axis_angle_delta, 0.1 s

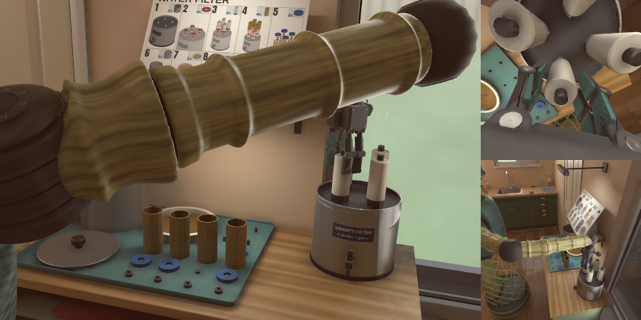R 873 -423 276, 0 0 -100, -71 -71 0, 52. Base. Camera -293 -593 631, 89 33 -30, 36 -93 3

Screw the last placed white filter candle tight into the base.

position: 0.0 0.0 0.0; rotation: 0.00 0.00 1.00 16.3
base: 0.0 0.0 0.0
